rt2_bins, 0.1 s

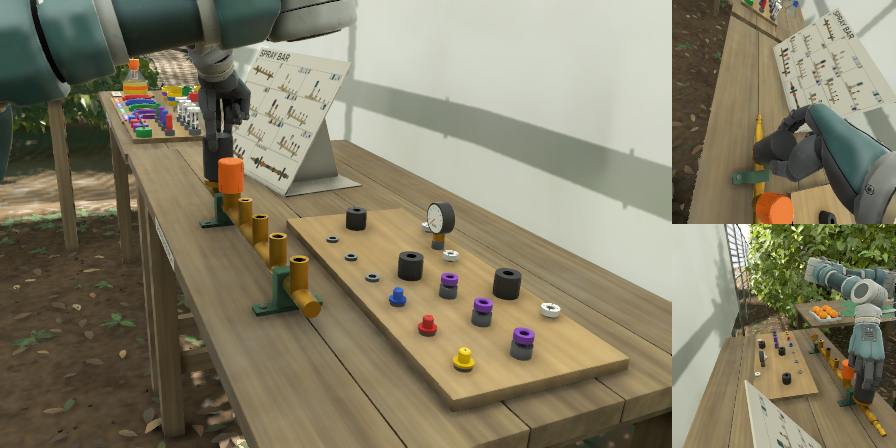R 430 179 141, -1 -1 -100, 56 83 -1, 45, tips 14 17 124, 24 76 125, 7 77 125, -10 40 63, -21 39 57. Base. Camera 94 -815 369, 48 81 -34, 87 -50 4

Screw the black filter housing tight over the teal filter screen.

0 128 128 128 128 128 105 178 128 128 128 128 127 128 128 127 128 128 128 127 128 128 128 128 128 128
